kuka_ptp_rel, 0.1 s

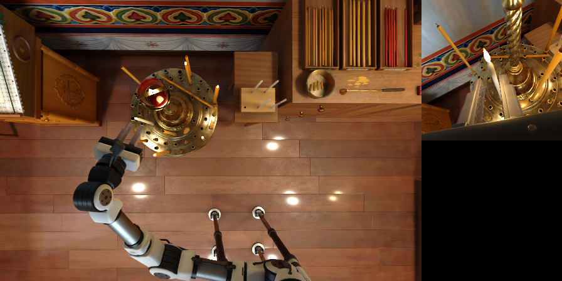R joints -83 82 45 77 85 88 28, 730 415 459, 72 -25 -65, -34 -94 -1, 22. Torso joints 665. Base. Camera 683 211 1173, 1 -2 -100, -4 -100 2

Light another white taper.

PTP_REL {A1 -0.57, A2 0.32, A3 -0.13, A4 0.92, A5 0.42, A6 -0.25, A7 -0.69}
